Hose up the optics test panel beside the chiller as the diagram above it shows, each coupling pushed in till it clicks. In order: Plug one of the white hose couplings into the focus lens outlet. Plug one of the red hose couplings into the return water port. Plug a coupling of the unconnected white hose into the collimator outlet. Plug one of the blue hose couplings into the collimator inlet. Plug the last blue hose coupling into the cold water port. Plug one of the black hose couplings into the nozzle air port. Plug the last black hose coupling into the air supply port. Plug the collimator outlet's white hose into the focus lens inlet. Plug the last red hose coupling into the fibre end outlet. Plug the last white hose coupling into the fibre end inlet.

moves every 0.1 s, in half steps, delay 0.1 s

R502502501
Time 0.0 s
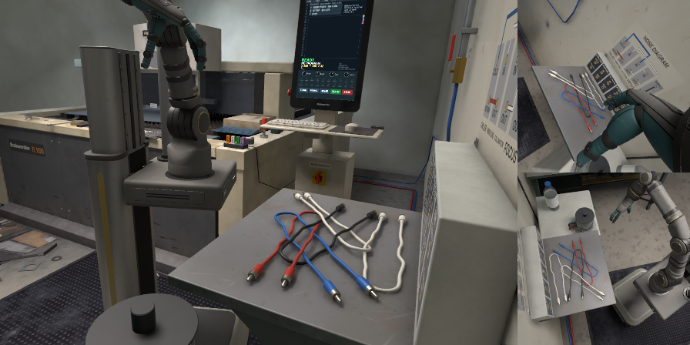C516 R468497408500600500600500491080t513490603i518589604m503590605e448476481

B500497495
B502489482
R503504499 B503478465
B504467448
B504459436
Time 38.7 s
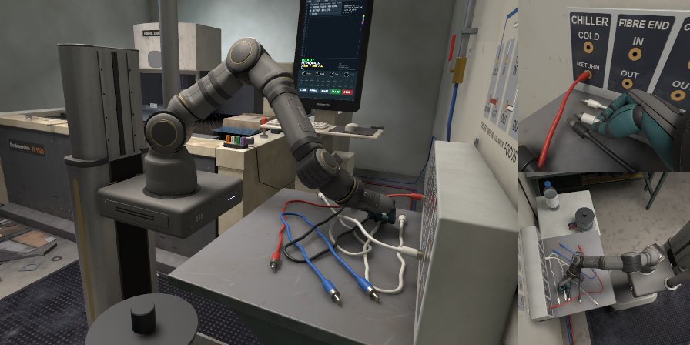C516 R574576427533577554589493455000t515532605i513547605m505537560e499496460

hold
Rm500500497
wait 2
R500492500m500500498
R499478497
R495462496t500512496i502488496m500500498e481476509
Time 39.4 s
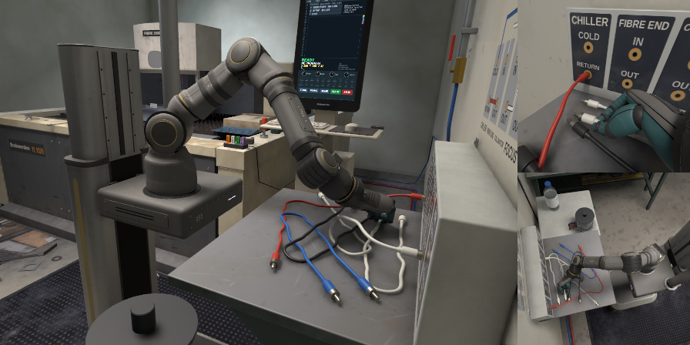C516 R574575427533577554589493455000t514533605i513547605m505537555e499495460

R492452492500498500500t499508497i501492497m500501498e478474510
R491452492t499507498i501493498m500500499
R493458491m500500501
R496472494
hold
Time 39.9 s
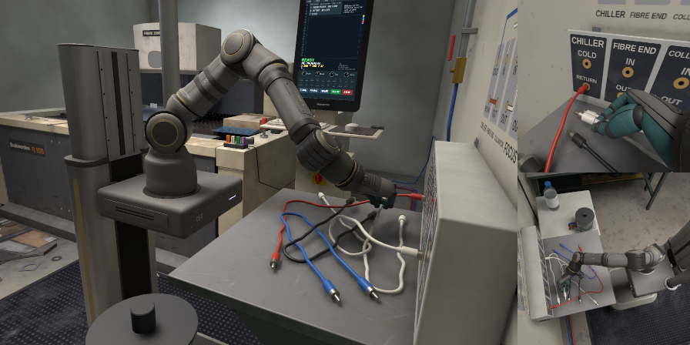C516 R573566426533578554590493456000t514532605i513548606m505538554e496491462

hold
hold
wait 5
R484494502500506500500
R471486501500514500500
R465482496499530497500
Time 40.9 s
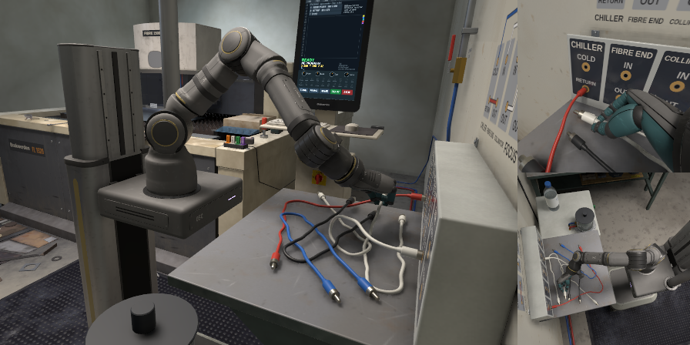C516 R572565425533578554589493455000t514532605i513548606m505538555e495490462

R468486489499544497500
R474492480499556497500
R478498475499564497500
R480502470499568497500
R483506469499568497500e477488544
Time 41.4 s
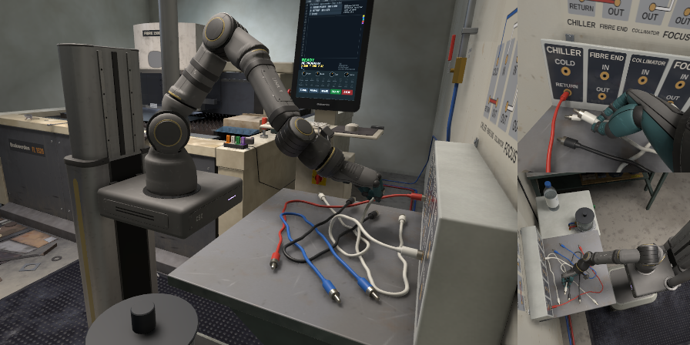C516 R567561422551577539569491428000t514532605i513548606m505538555e485482466

R484508467499568497500e494502560
R484510465499568497500t499509497i501491497e512518579
R485510463497570497500t500511496i502490496m500500499
R486510461497570497500t500512496i502489496
R489510459497570497500t500513495i502488495
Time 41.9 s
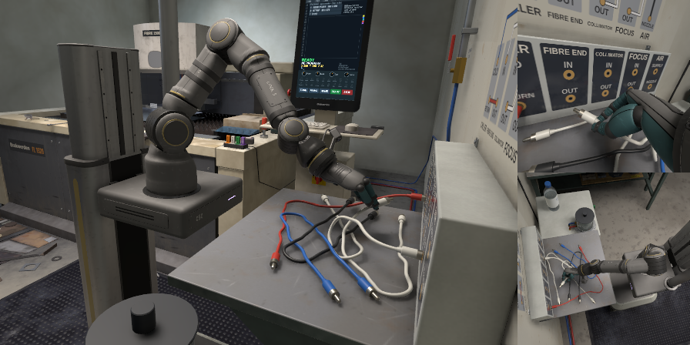C516 R564563413565576506522489403000t514533605i513548606m505538554e486486483

R493510456495568496500t500514495i502486495m500500499
R495512455495566496500
R498514454494564498500t500514495
R505516452496556498500t499513496i502488496
R511518453496548498500t499509497i501492497
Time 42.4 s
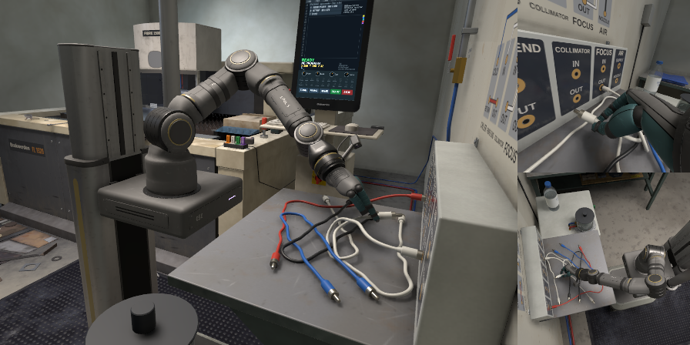C516 R563564404563575477481487403000t514532605i513547606m505538553e494500496

R521522457498534499500t499508497
R525522463498522499500t499510497i501490497
R519516476t499509497i501492497
Rt499508498i501492498m500500501
hold
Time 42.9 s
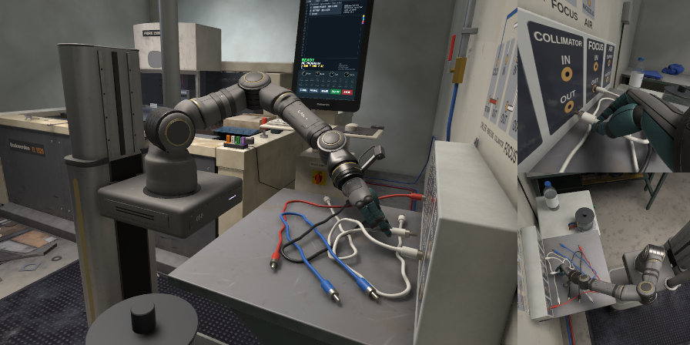C516 R566568397557574464462485409000t514532605i513548606m505538553e502513496

R501502498
Rt499509497m500500501
hold
R501498498
R504488500
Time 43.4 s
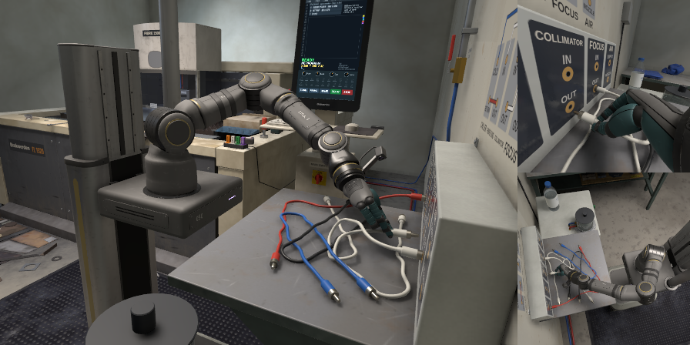C516 R567568396557574464462485409000t514532605i513548606m505538555e503514496

R506484501
R504488500
hold
hold
hold
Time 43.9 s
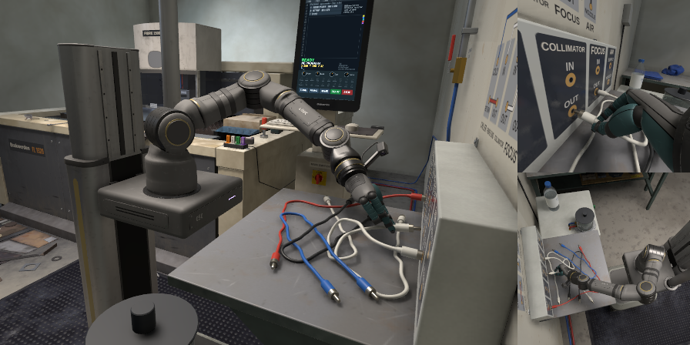C516 R567565397557574464462485409000t514532605i513548606m505538555e502513496

R500506496
R500508496
R503508493
R507506494
R509504493
R509502493
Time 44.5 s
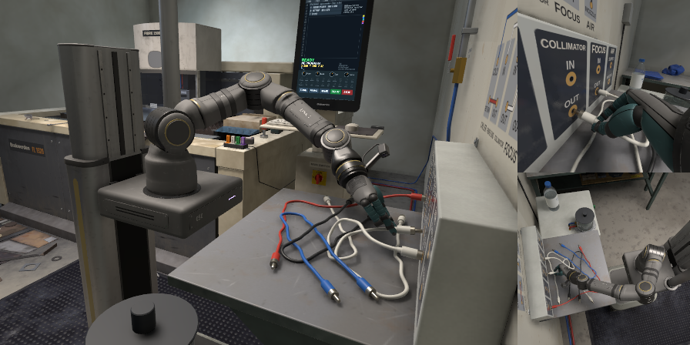C516 R568566396557574464462485409000t514532605i513548606m505538555e503513495

R506500496
R505498498
R504496502t500510497i502490497
R504494502t500511496i502489496
Rt500512496i502488496m500500499
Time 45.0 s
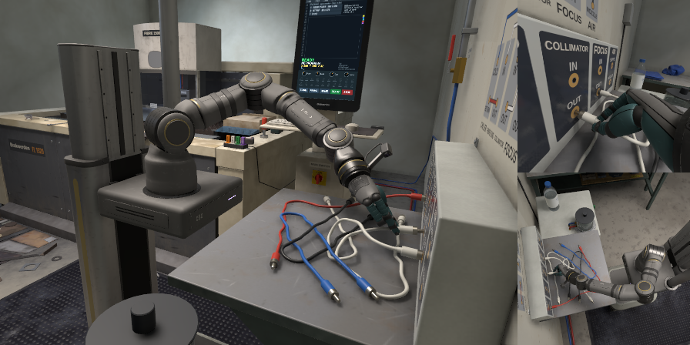C516 R569566396557574464462485409000t514532605i513548606m505538555e503514494

Rt500513495i502487495
Rt500515495i502485495
Rt500516494i503484494m500500499
hold
hold
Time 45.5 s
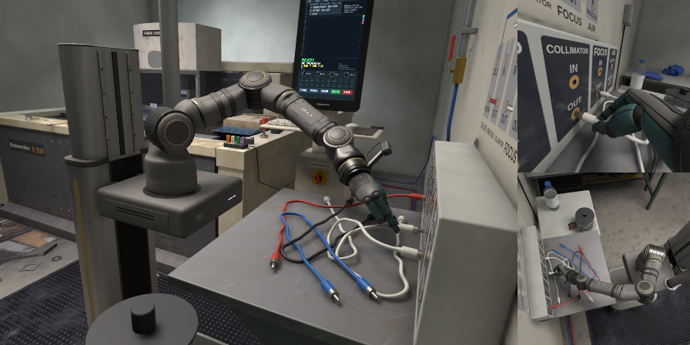C516 R569565396557574464461485409000t514533605i513548606m505538553e503513495

R508502497t501520492i503480491
R512500497t501521491i503479490
R519500495i503479490
R526500496t501521491
R528502495
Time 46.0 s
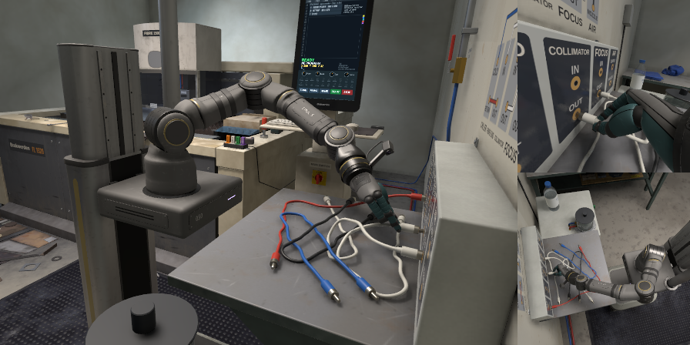C516 R570565396557574464461485409000t513533605i514547606m505538553e503513494

R527502494
R528504495
R528504495
hold
hold
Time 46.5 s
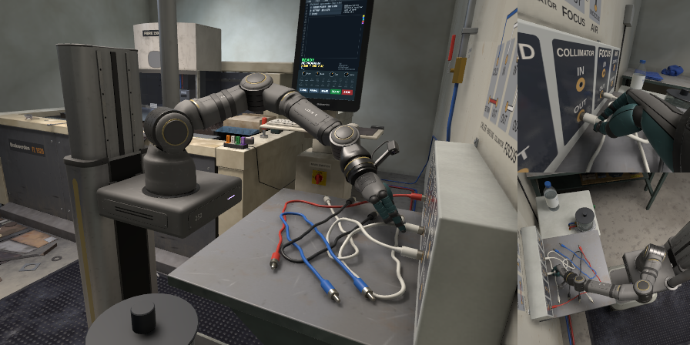C516 R572565395556574463460485409000t511534605i513548606m505538553e505514493

R520502498
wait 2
R509502499
R497504501
R495504502
R493502501i504479491
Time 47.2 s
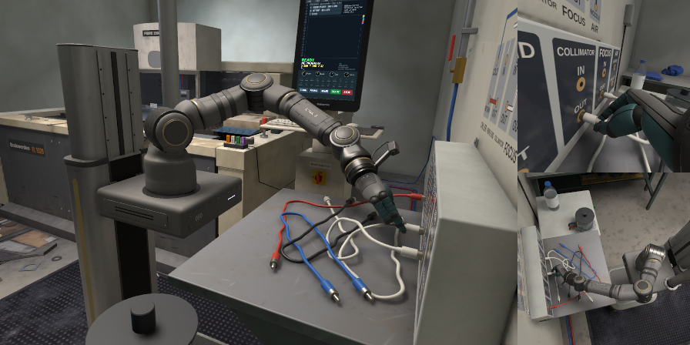C516 R572565395556574464461485409000t512534605i513548606m505538553e505514493

Rt502513495i503485494m500500502
R496500500t500501499i501496498m500497504
Rt499493500i499504499m500499508
Rt499492500i499505499m500500507
Rt499492500i499505500m500501504
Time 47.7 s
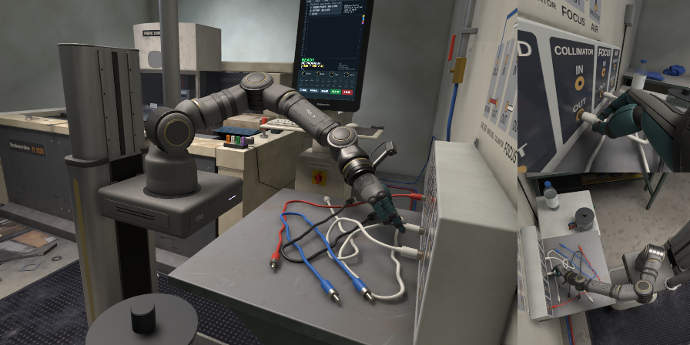C516 R571565395557574464462485409000t513532605i514549606m505536557e504514493

Rt500496500i499503500m500500502
Ri499500500m500500501
Ri500499500
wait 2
R487482505
R472460510503500499500
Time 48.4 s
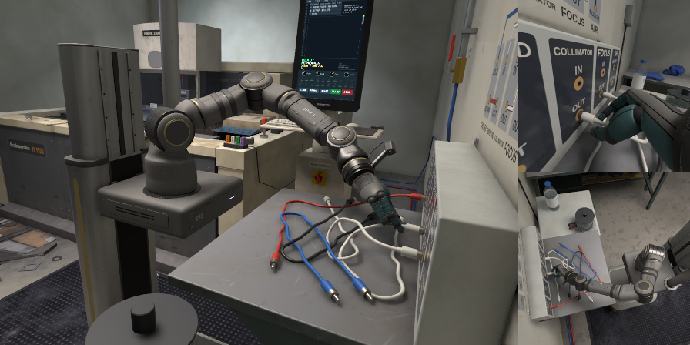C516 R571565395557574464462485409006t513526605i513552605m506537562e504514494

R447440508510508496500
R426438499524516490500
R418452484538530483500e443396465
R417472471547538477500e449404446
R417490460547548472500
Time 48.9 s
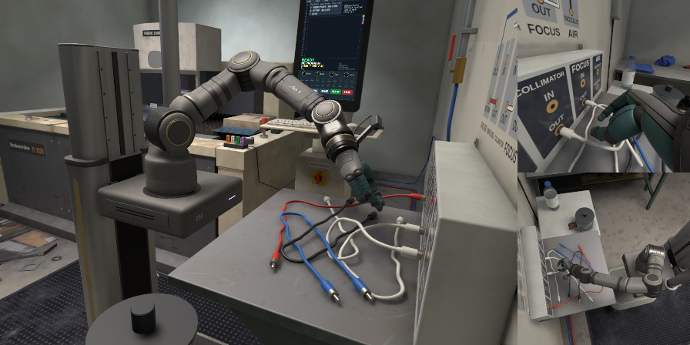C516 R559554396558575468452500412006t513526605i513552605m506537562e496501494

R416504453541554474500
R415516449524562484500
R415526444509568499500
R425534446492566518500
R437540449483558534500
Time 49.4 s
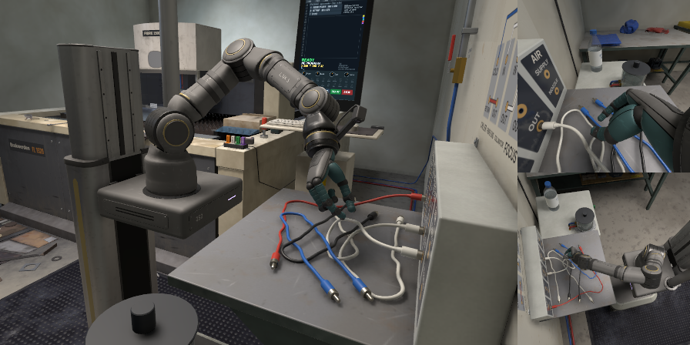C516 R542555386554575460423523440006t513526605i513552605m506537562e494494485

R450546455480548542500
R460552457483538540500
R472558464487526531500
R480558470493516521500
R491544481
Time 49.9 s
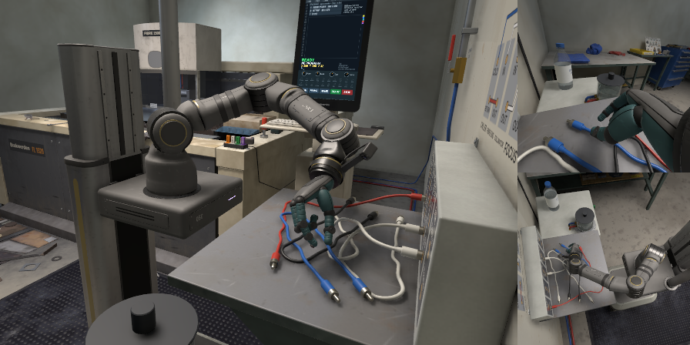C516 R531565377519578440406496465006t513526605i513552605m506537562e508514483

R496524490498504504500
hold
hold
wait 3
R504510486500498500500
R506518476
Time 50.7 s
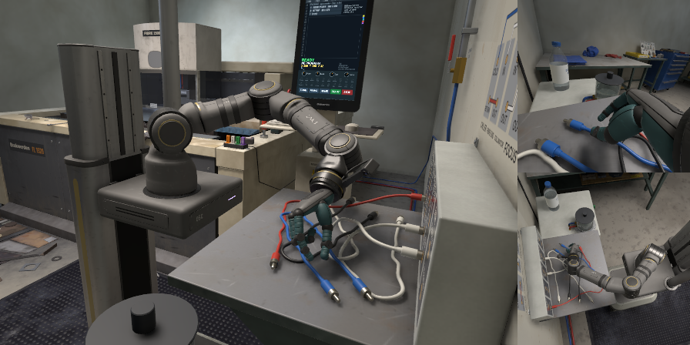C516 R530569375515577439406493468006t513526605i513552605m506537562e510519480

R508530466
R505534467500498500500
R505536474
R503534482
R503528488
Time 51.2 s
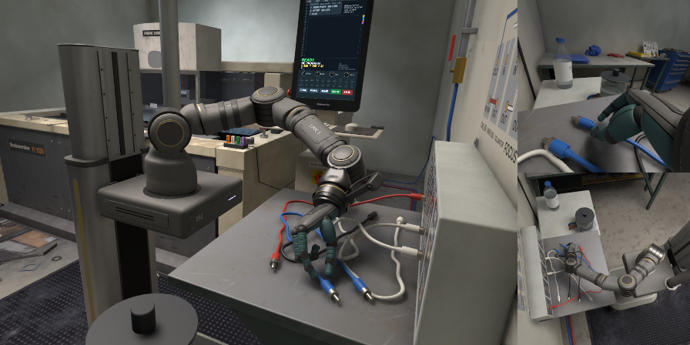C516 R532574369516577439406493467006t513526605i513552605m506537562e512522476

R501522492
hold
hold
Rt497501500i500498500
R499510497502500501500t497503500i501495500
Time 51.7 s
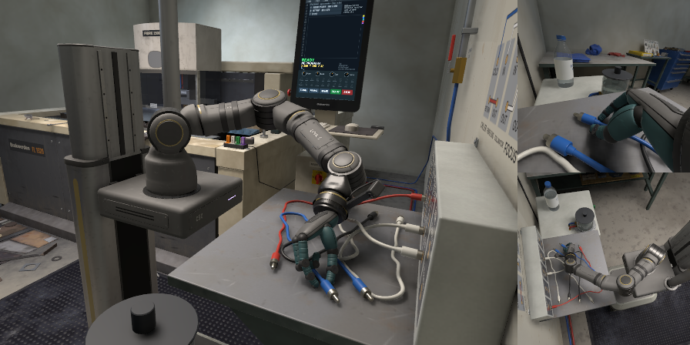C516 R532576368516577438406493466004t516527604i513552605m506537562e513524474

hold
Rt497504500i501494500
Ri500494500
Rt497501500i500496500
Rt497505498i500495497
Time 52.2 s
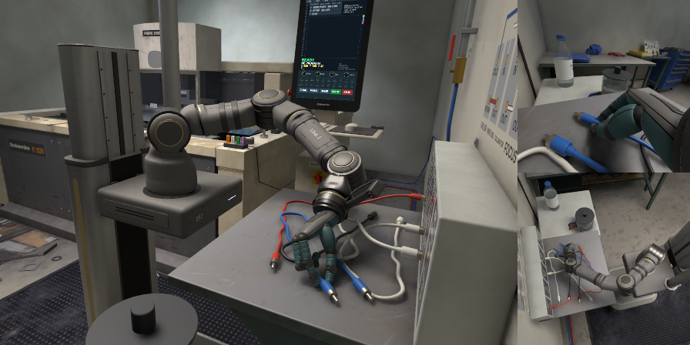C516 R532576368516577439406493466000t516529605i514547606m505537562e513524474

Rt498512496i502487495m500500497
Rt498516495i503484493
Ri503484494
Rm500500497
R502508496
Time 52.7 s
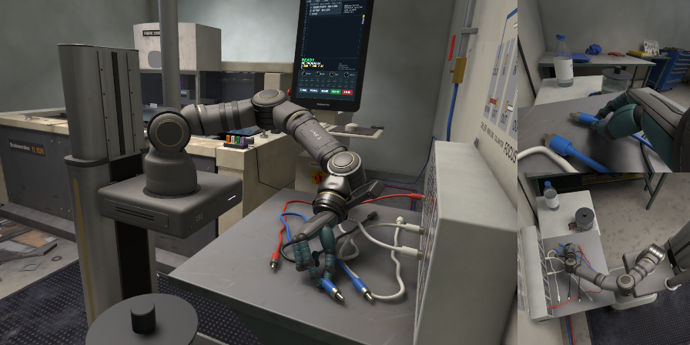C516 R532576368516577439406493466000t517532604i520546606m506537559e513524474

Rm500500497
hold
Ri494485494m500500497
R501502498
R500490500
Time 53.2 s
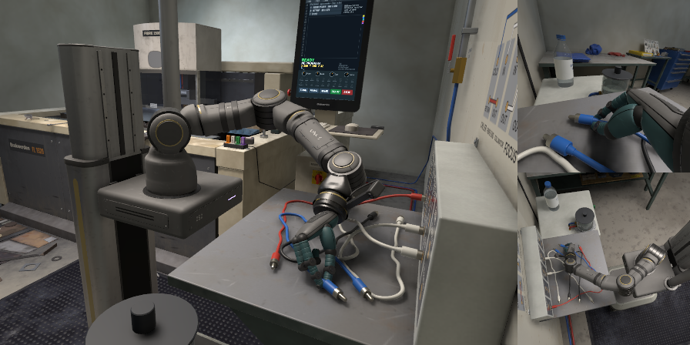C516 R532576368516577439406493466000t516532604i515546606m506537555e513524474

R498476504i503485494m500501498
R498458506
R497452507t499509497i502489496
R494452508t499506498i500493497
R495464507m500500501
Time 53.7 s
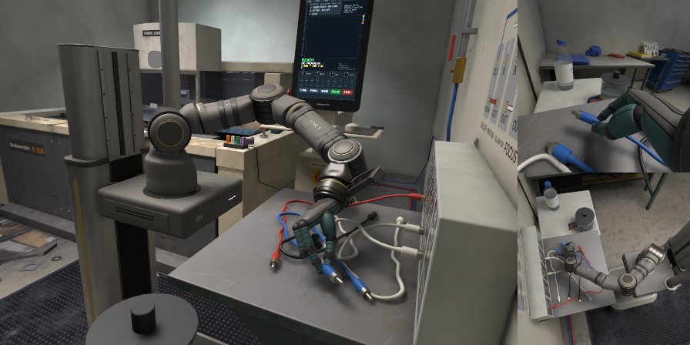C516 R532570369516578439406493466000t514532604i515545606m506538553e512520475

hold
Ri501493498m500500502
R500500500
hold
hold
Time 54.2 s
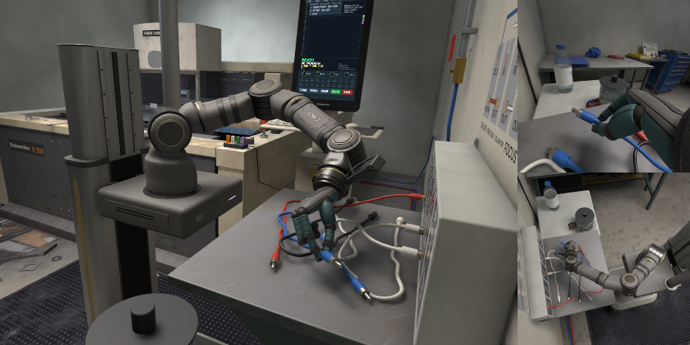C516 R531566370516578439406493466000t514532604i514544606m506538555e511518476

R504488506508496497500
R509476515516492494500
R516468524531486489500
R518472529543480486500
R523476532555474484500
